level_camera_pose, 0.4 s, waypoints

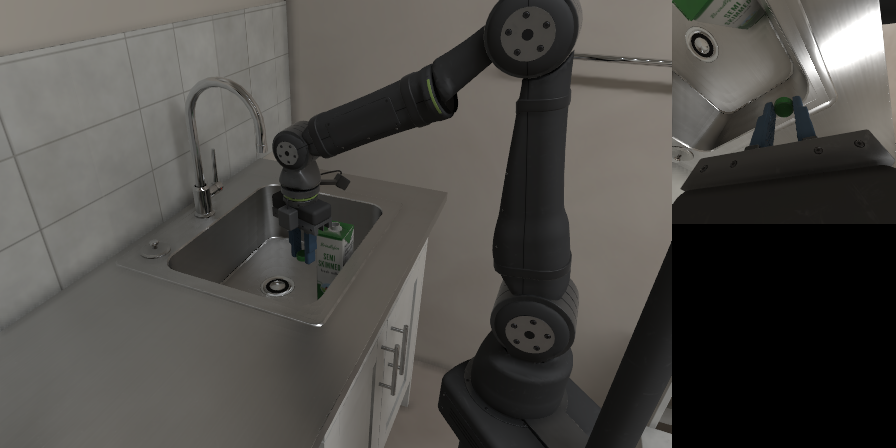R -62 525 784, 0 100 1, 75 0 -66, 26. Camera 783, 0 50 86, 100 0 0
R484631446500600501575500434026

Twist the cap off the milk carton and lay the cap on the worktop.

R475633423500600500501500400000
